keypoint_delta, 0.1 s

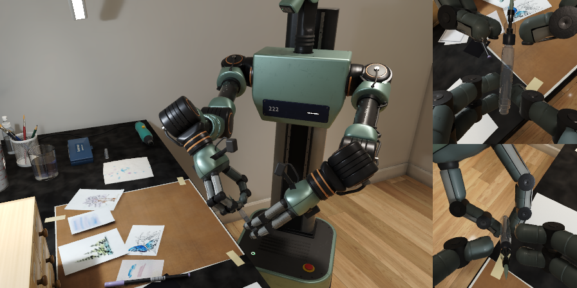R 52 425 622, 56 71 -43, -52 -10 -85, 18, tips 0 -19 130, 12 17 131, -12 17 131. L 79 462 602, -78 63 0, 27 33 90, 7, tips 0 12 146, 12 -11 147, -12 -12 147. Camera 568, 0 41 91, 100 0 0

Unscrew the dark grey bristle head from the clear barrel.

R497501498507486487495510511t500500500i500500500m500500500 L500500500498498494502502506t500493498i500506498m500505498
